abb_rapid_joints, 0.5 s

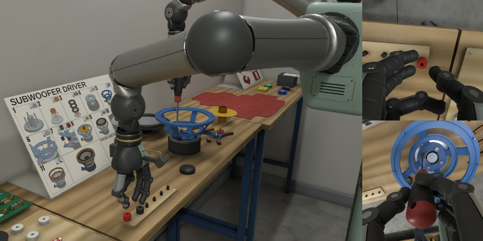R joints 123 1 -120 80 -65 42 -86, 546 23 1110, -8 4 -100, -26 -97 -2, 28, tips 0 -25 145, 23 0 143, 0 21 145, -23 5 145. L joints 109 75 -126 106 -73 0 29, 431 465 922, -1 0 -100, 1 100 0, 18, tips 0 18 145, 23 -15 147, 0 -17 146, -23 20 108. Torso joints 785. Base. Camera -15 1076 1380, 43 -84 -32, -88 -47 3
T_ROB_R: MoveAbsJ [122.7,1.1,-119.9,80.1,-64.9,42.1,-85.7], vmax, fine, tool0;
T_ROB_R: g_MoveTo 27.8;
T_ROB_R: Set_thumb [0.0,-24.6,145.4];
T_ROB_R: Set_index [23.0,-0.3,142.9];
T_ROB_R: Set_middle [0.0,20.9,145.4];
T_ROB_R: Set_ring [-23.0,5.3,145.1];
T_ROB_L: MoveAbsJ [109.5,75.2,-125.8,106.1,-73.0,0.0,28.6], vmax, fine, tool0;
T_ROB_L: g_MoveTo 17.7;
T_ROB_L: Set_thumb [0.0,18.0,145.2];
T_ROB_L: Set_index [23.0,-14.8,146.6];
T_ROB_L: Set_middle [0.0,-17.4,146.4];
T_ROB_L: Set_ring [-23.0,20.5,108.2];
Set_torso [784.9];
Set_base [0.0,0.0,0.0];

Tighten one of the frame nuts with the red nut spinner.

T_ROB_R: MoveAbsJ [118.3,5.6,-112.1,82.2,-70.4,34.4,-53.6], vmax, fine, tool0;
T_ROB_R: g_MoveTo 11.3;
T_ROB_R: Set_thumb [0.0,-13.3,142.0];
T_ROB_R: Set_index [23.0,0.7,141.9];
T_ROB_R: Set_middle [0.0,12.0,143.3];
T_ROB_R: Set_ring [-23.0,1.3,142.7];
T_ROB_L: MoveAbsJ [109.5,75.3,-125.8,106.0,-73.0,0.0,28.5], vmax, fine, tool0;
T_ROB_L: g_MoveTo 17.6;
T_ROB_L: Set_thumb [0.0,18.1,145.1];
T_ROB_L: Set_index [23.0,-14.5,146.5];
T_ROB_L: Set_middle [0.0,-17.5,146.3];
T_ROB_L: Set_ring [-23.0,20.3,107.9];
Set_base [0.1,-0.1,0.0];
